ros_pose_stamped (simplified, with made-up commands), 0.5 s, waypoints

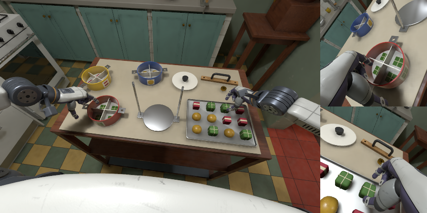R 530 -260 76, 4 24 -97, 100 0 4, 30, tips 15 16 125, 15 78 125, 6 44 74, -10 40 66, -21 39 60. L 406 366 99, 0 0 -100, -83 56 0, 60, tips 15 4 124, 15 -98 125, 6 -43 75, -10 -40 66, -21 -39 60. Base. Head 7 56. Camera 120 9 602, 56 7 -83, 13 -99 0
right_pose: {position: {x: 0.5298, y: -0.2600, z: 0.0761}, orientation: {x: -0.702, y: -0.702, z: -0.100, w: 0.070}}
right_gripper: {position: 0.0297}
right_thumb: {thumb_x: 0.0154, thumb_y: 0.0159, thumb_z: 0.1245}
right_index: {index_x: 0.0152, index_y: 0.0776, index_z: 0.1254}
right_middle: {middle_x: 0.0062, middle_y: 0.0435, middle_z: 0.0745}
right_ring: {ring_x: -0.0099, ring_y: 0.0402, ring_z: 0.0658}
right_little: {little_x: -0.0214, little_y: 0.0392, little_z: 0.0597}
left_pose: {position: {x: 0.4063, y: 0.3660, z: 0.0989}, orientation: {x: 0.467, y: -0.884, z: 0.001, w: 0.001}}
left_gripper: {position: 0.0600}
left_thumb: {thumb_x: 0.0154, thumb_y: 0.0043, thumb_z: 0.1243}
left_index: {index_x: 0.0152, index_y: -0.0982, index_z: 0.1252}
left_middle: {middle_x: 0.0060, middle_y: -0.0433, middle_z: 0.0747}
left_ring: {ring_x: -0.0100, ring_y: -0.0398, ring_z: 0.0661}
left_little: {little_x: -0.0212, little_y: -0.0389, little_z: 0.0595}
base: {forward: 0.0000, left: 0.0000, turn_left: 0.000}
head: {pan: 0.126, tilt: 0.977}

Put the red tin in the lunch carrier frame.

right_pose: {position: {x: 0.5300, y: -0.2600, z: 0.0761}, orientation: {x: -0.701, y: -0.702, z: -0.100, w: 0.071}}
right_gripper: {position: 0.0294}
right_thumb: {thumb_x: 0.0154, thumb_y: 0.0150, thumb_z: 0.1244}
right_index: {index_x: 0.0152, index_y: 0.0778, index_z: 0.1255}
right_middle: {middle_x: 0.0060, middle_y: 0.0435, middle_z: 0.0743}
right_ring: {ring_x: -0.0102, ring_y: 0.0397, ring_z: 0.0664}
right_little: {little_x: -0.0214, little_y: 0.0392, little_z: 0.0600}
left_pose: {position: {x: 0.4110, y: 0.3327, z: 0.0925}, orientation: {x: 0.468, y: -0.884, z: 0.002, w: -0.002}}
left_gripper: {position: 0.0601}
left_thumb: {thumb_x: 0.0154, thumb_y: 0.0044, thumb_z: 0.1243}
left_index: {index_x: 0.0152, index_y: -0.0978, index_z: 0.1253}
left_middle: {middle_x: 0.0060, middle_y: -0.0432, middle_z: 0.0746}
left_ring: {ring_x: -0.0099, ring_y: -0.0405, ring_z: 0.0658}
left_little: {little_x: -0.0209, little_y: -0.0389, little_z: 0.0594}
base: {forward: 0.0000, left: -0.0004, turn_left: 0.000}
head: {pan: 0.145, tilt: 0.969}
